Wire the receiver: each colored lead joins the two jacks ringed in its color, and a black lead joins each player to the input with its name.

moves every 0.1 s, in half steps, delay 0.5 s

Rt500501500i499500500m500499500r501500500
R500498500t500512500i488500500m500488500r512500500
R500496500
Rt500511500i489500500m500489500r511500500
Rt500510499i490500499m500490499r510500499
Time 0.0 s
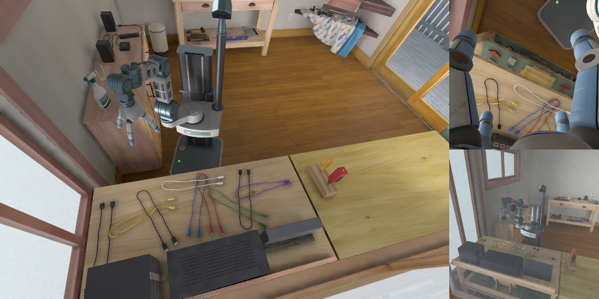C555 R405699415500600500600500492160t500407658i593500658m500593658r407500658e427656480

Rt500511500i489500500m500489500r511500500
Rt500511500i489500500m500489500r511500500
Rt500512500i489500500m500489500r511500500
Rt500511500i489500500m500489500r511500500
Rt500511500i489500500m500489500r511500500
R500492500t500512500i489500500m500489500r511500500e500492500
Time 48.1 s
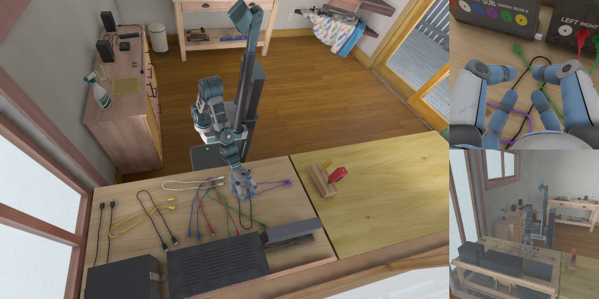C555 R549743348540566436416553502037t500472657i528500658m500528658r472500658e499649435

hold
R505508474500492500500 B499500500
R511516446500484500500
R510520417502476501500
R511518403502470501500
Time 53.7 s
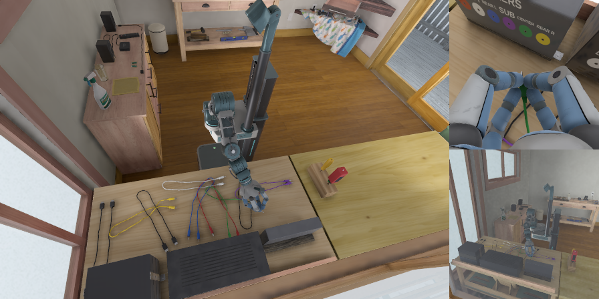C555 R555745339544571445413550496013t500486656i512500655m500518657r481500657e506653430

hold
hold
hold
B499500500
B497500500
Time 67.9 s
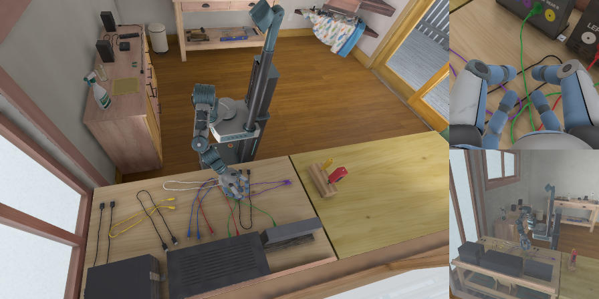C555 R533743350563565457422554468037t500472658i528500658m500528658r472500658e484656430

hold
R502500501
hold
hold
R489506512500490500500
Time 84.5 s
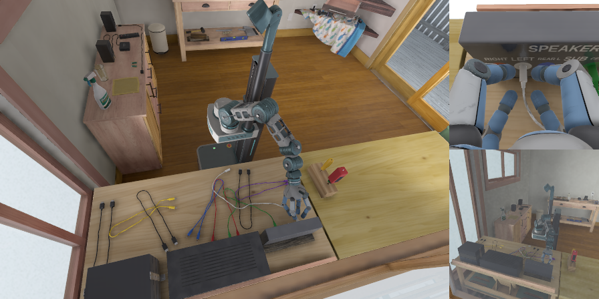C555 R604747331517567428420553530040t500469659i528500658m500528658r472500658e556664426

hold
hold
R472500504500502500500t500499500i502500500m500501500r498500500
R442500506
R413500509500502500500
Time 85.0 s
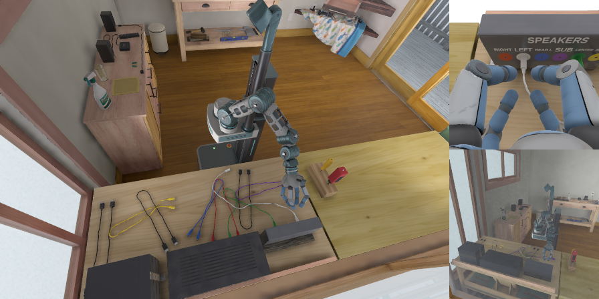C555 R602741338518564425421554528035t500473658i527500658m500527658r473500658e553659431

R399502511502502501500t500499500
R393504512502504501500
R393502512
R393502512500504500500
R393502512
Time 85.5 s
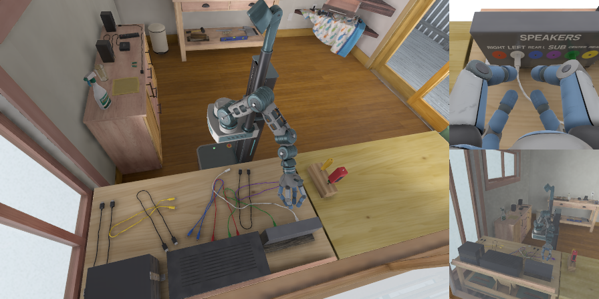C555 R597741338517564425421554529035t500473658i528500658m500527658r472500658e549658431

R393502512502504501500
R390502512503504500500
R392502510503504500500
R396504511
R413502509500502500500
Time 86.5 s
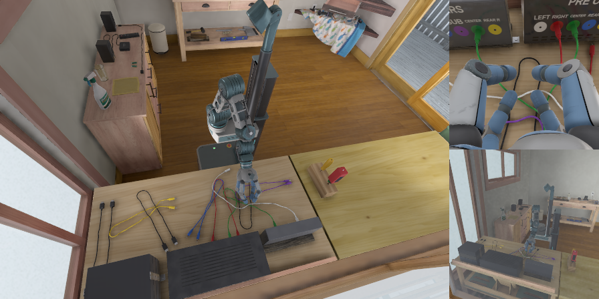C555 R542743344513565425423554534037t500472658i528500658m500528658r472500658e514648439

hold
R500500500 B499500500
B490500500
B476500499
B461500497
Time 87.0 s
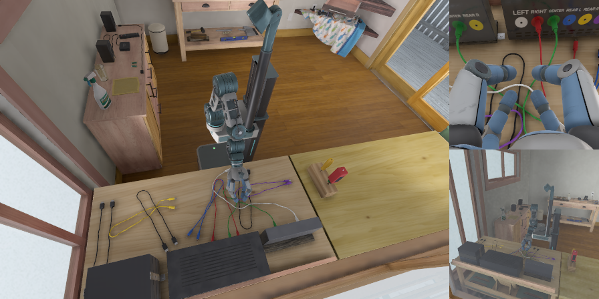C555 R533743345512565425423554534037t500472658i528500658m500528658r472500658e509647440

B454500495
B455501494
B464501495
B479500498
hold
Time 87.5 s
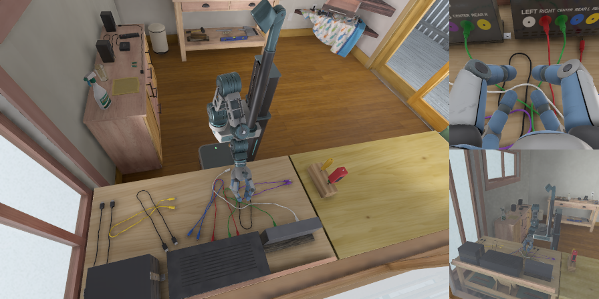C555 R540743347512565425423554534037t500472658i528500658m500528658r472500658e514647441

hold
hold
hold
hold
hold
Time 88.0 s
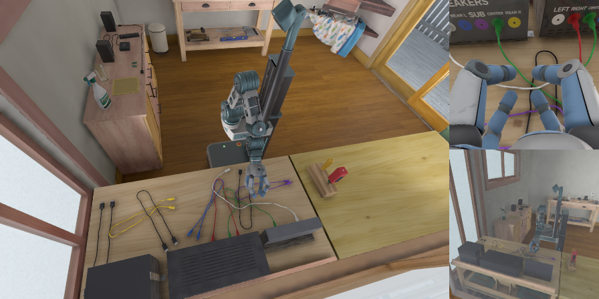C555 R556743351511565425423553535037t500472658i528500658m500528658r472500658e533647446

hold
R478504486
R453508472500502500500
R432512458
R425512450500502500500
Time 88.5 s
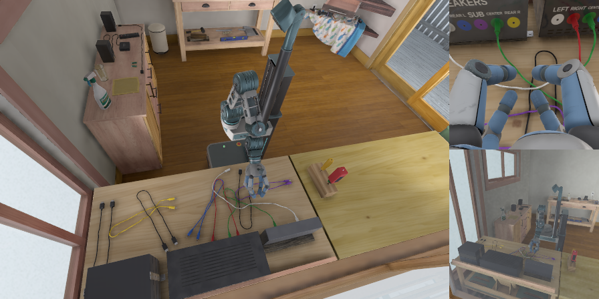C555 R556743351511565425423554535037t500472658i528500658m500528658r472500658e532647446

R421510442502502501500
R419506438502504501500
R421504435
R424502435500502497500
R425504433501502498500
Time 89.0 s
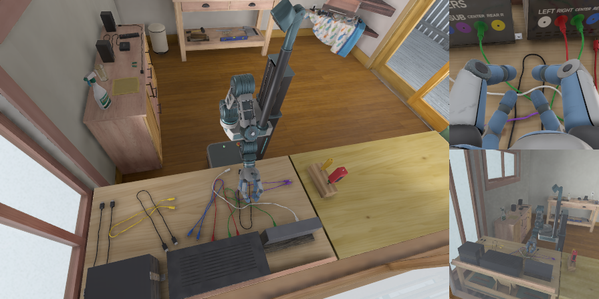C555 R544745343510565425424553536037t500472658i528500658m500528658r472500658e527650441

R428506433500502500500
R434512432500502500500
R434516432500504500500
R436524429
R443528429
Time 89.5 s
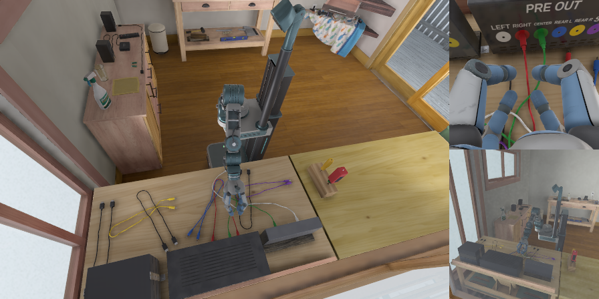C555 R526746328509566426425553539037t500472658i528500658m500528658r472500658e519655432

R454528442
R467522457497502500500
R485512476
R497504490
R500498500500500500500
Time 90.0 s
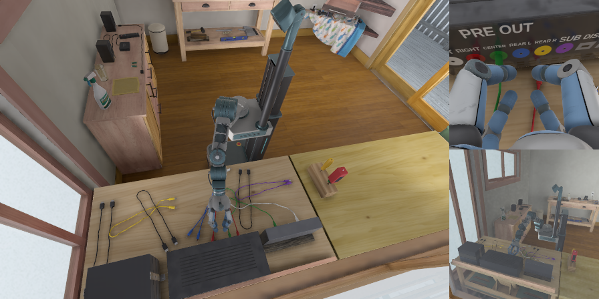C555 R507752308507567426425552541037t500472658i528500658m500528658r472500658e508671417

hold
R500500500
hold
R500506500503500500500
R498514499507500500500
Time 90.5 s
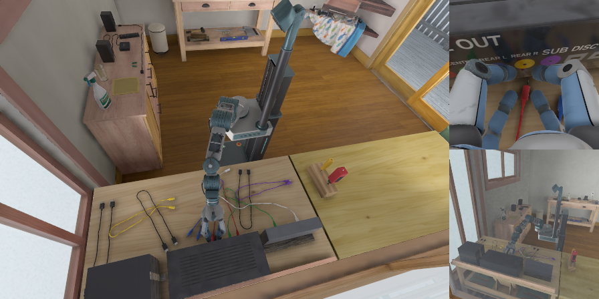C555 R502755302506567426425552541037t500472658i528500658m500528658r472500658e506677413

R500526497509500502500
R500536497509500502500
R500538497
R498530499503500500500
R500520500t500511500i488500500m500489500r512500500
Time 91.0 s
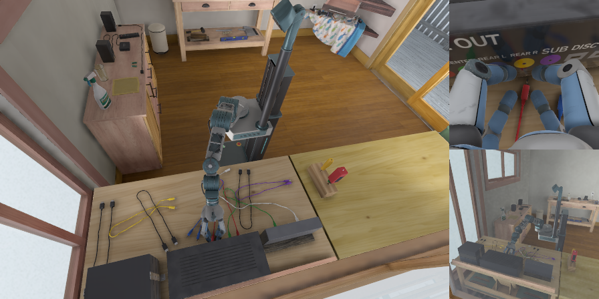C555 R502756302506568427426552542037t500472658i528500658m500528658r472500658e506678413

R500512500t500503499i495500498m500495498r505500498
R502508501t500505498i492500497m500491497r508500497
R500506500t500505498i493500497m500492497r508500497
hold
R499504502
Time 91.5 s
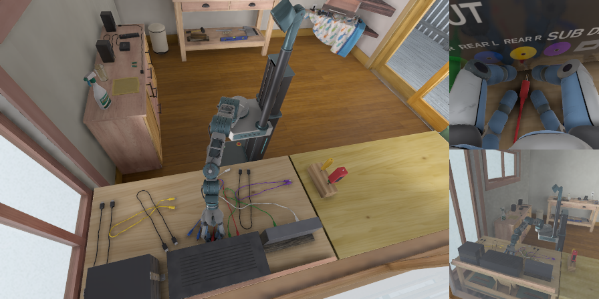C555 R502764301506572431425549545036t500472658i528500658m500528658r472500658e507683410

hold
Rm500495498
R500504500
hold
hold
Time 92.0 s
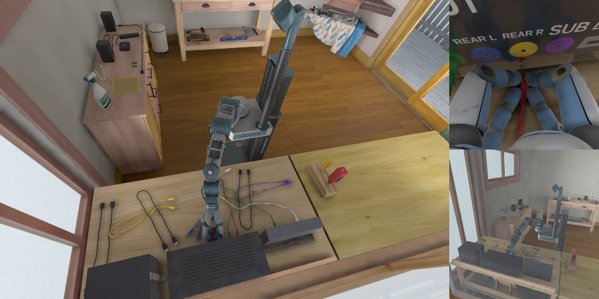C555 R502766301506572431425549544017t500483656i516500655m500518656r481500656e507685409

hold
R500480500
R500456500
R500442500
R502450501
R500470500
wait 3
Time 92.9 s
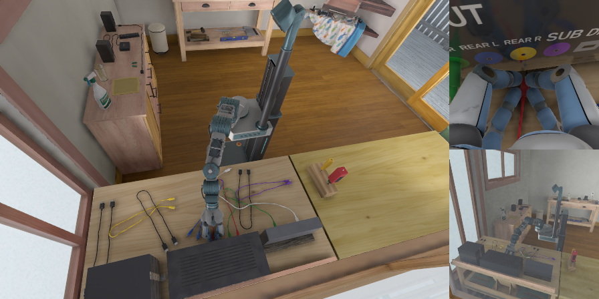C555 R502762301506572431425549545016t500483656i515500654m500518656r481500657e507682410

hold
hold
hold
R511490521500498500500
R524480544
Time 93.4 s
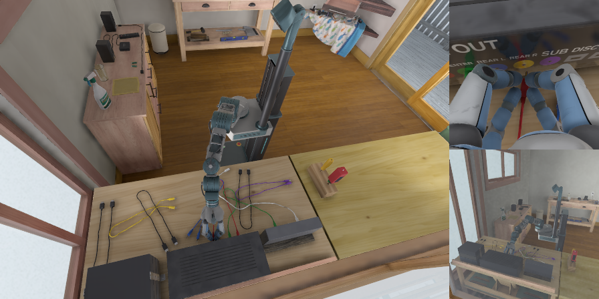C555 R502755302506572431425549545016t500483656i515500654m500518656r481500657e507679412

R535468562500498500500
R541466572500496500500
R545464577500496500500
R545464580500496500500
R546464578500496500500
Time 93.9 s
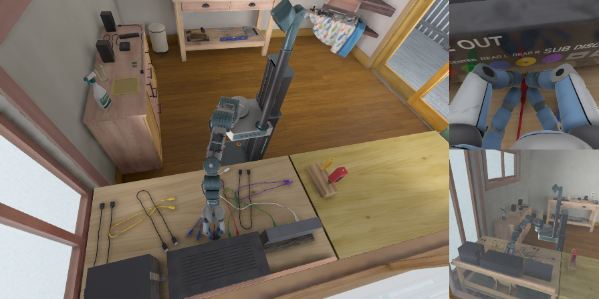C555 R504753306507572431425549544016t500483656i515500654m500518656r481500657e508674415

R550468576500494500500
R559472570500494500500
R568476562501494498500
R577482554501494498500
R583486546500494500500
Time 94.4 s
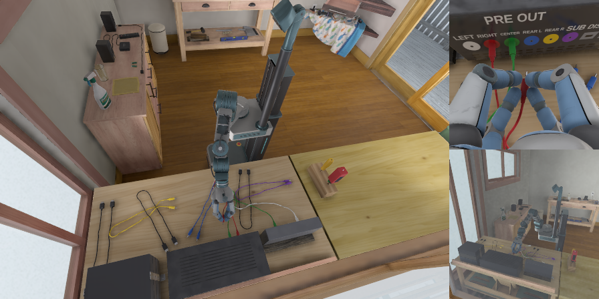C555 R514745323508571430424550541016t500483656i515500654m500518656r481500657e511660427

R588492537502494501500
R593498530502494501500
R593500526500494500500
R595500524500494500500
R595500524500494500500
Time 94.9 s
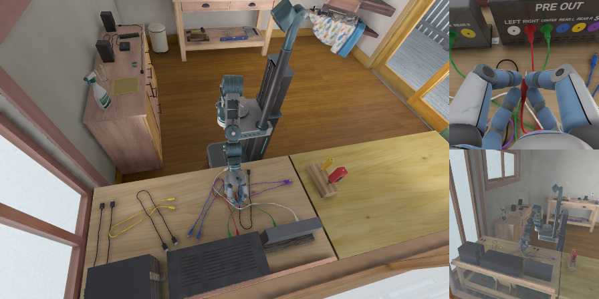C555 R531738340512570430422550537016t500483656i515500654m500518656r481500657e517650442

R593500523500494500500
R594502519500494500500
R594506512502494501500
R596510500502494501500
R594514489501494498500
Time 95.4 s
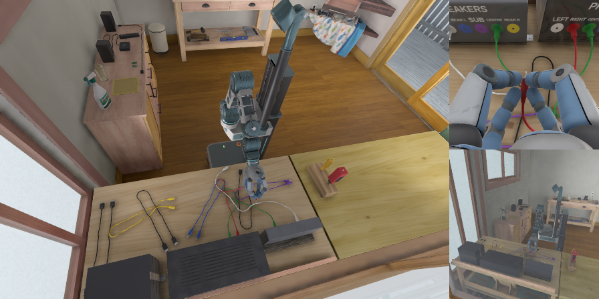C555 R558738348516570431420550532016t500483656i515500654m500518656r481500657e530647447

R591518476501494498500
R587520466500494500500
R582524459
R578526454500496500500
R578526451500496500500
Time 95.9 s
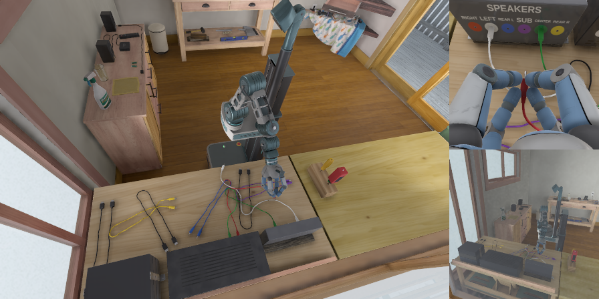C555 R580739350519571432418549528016t500483656i515500654m500518656r481500657e541648445

R576524453500496500500
R565520461500496500500
R547514471
R522508484
R508502496
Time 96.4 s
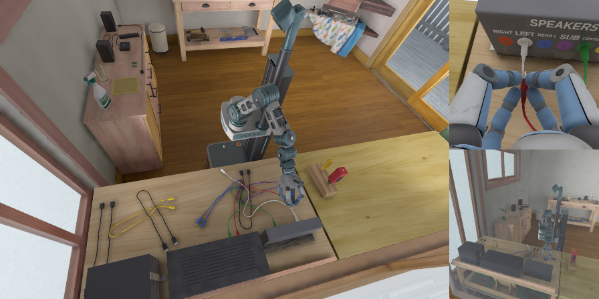C555 R602746340522572434417549525016t500483656i515500654m500518656r481500657e556655434

hold
hold
hold
hold
hold
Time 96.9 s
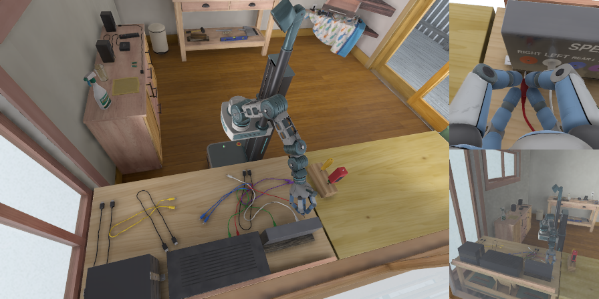C555 R615750332523572435416549524016t500483656i515500654m500518656r481500657e567664426

hold
hold
hold
hold
R502500491500502500500
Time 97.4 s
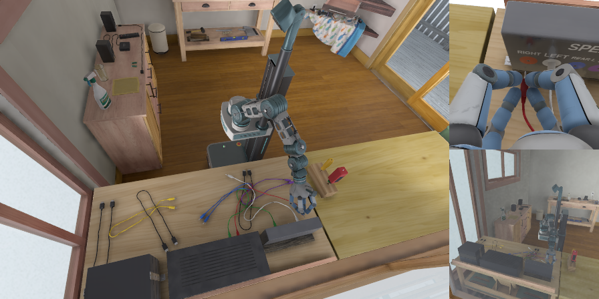C555 R615750332523572435416549524016t500483656i515500654m500518656r481500657e567664426

R503500482500504500500
R503500480500506500500
R503498482500506500500
R503500490500504500500
hold
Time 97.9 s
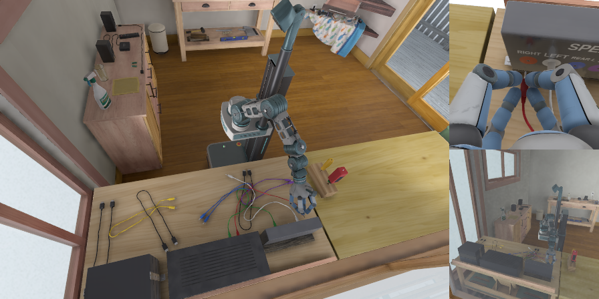C555 R615750332523572434416549524016t500483656i515500654m500518656r481500657e567664426

hold
R499498502
hold
hold
hold
